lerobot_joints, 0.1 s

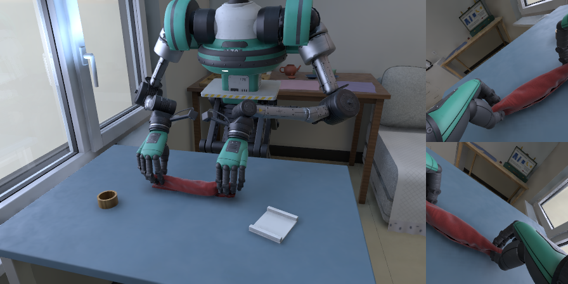R joints 10 31 -30 117 6 -68 43, 464 -131 30, 8 9 -99, 100 -1 8, 5, tips 15 35 124, 21 54 126, 4 55 124, -13 50 122, -27 51 109. L joints 27 30 -51 112 4 -73 59, 468 59 30, 7 -8 -99, -100 0 -7, 6, tips 15 -31 125, 21 -52 126, 4 -52 126, -12 -48 122, -28 -49 109. Torso joints 263. Base. Camera 1180 264 478, -88 -29 -39, -30 95 -3
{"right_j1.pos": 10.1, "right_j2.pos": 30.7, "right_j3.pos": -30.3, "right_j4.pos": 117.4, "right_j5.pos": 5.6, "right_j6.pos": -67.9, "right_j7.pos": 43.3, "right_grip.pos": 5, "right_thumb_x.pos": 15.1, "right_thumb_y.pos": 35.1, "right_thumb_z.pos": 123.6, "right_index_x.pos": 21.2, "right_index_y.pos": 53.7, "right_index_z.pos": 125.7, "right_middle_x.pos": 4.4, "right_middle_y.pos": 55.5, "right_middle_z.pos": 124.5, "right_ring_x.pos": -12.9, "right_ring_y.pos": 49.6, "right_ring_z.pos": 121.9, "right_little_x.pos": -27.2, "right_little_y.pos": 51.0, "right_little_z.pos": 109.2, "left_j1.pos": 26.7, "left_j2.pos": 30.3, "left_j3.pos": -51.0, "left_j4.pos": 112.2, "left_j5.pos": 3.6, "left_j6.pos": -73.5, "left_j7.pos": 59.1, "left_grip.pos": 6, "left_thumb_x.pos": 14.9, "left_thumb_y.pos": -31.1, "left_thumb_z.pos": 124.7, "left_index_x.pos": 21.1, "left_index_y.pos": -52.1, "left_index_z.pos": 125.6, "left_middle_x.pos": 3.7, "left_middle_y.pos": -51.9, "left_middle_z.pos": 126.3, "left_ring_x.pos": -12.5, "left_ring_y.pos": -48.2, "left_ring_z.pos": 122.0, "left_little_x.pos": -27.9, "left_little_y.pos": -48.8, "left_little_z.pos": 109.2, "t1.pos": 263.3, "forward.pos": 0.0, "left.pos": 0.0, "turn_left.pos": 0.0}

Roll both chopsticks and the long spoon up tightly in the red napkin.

{"right_j1.pos": 17.1, "right_j2.pos": 28.1, "right_j3.pos": -29.8, "right_j4.pos": 112.7, "right_j5.pos": 16.4, "right_j6.pos": -79.9, "right_j7.pos": 39.0, "right_grip.pos": 0, "right_thumb_x.pos": 16.1, "right_thumb_y.pos": 42.3, "right_thumb_z.pos": 121.5, "right_index_x.pos": 21.0, "right_index_y.pos": 48.6, "right_index_z.pos": 123.6, "right_middle_x.pos": 4.5, "right_middle_y.pos": 54.8, "right_middle_z.pos": 124.6, "right_ring_x.pos": -12.9, "right_ring_y.pos": 50.4, "right_ring_z.pos": 121.9, "right_little_x.pos": -27.1, "right_little_y.pos": 50.9, "right_little_z.pos": 109.2, "left_j1.pos": 31.1, "left_j2.pos": 27.1, "left_j3.pos": -48.3, "left_j4.pos": 107.5, "left_j5.pos": 16.8, "left_j6.pos": -81.8, "left_j7.pos": 53.4, "left_grip.pos": 0, "left_thumb_x.pos": 15.9, "left_thumb_y.pos": -42.3, "left_thumb_z.pos": 121.8, "left_index_x.pos": 20.6, "left_index_y.pos": -47.3, "left_index_z.pos": 123.8, "left_middle_x.pos": 4.3, "left_middle_y.pos": -47.7, "left_middle_z.pos": 124.4, "left_ring_x.pos": -12.2, "left_ring_y.pos": -47.5, "left_ring_z.pos": 121.5, "left_little_x.pos": -27.8, "left_little_y.pos": -49.6, "left_little_z.pos": 109.1, "t1.pos": 263.2, "forward.pos": 0.0, "left.pos": -0.1, "turn_left.pos": 0.0}
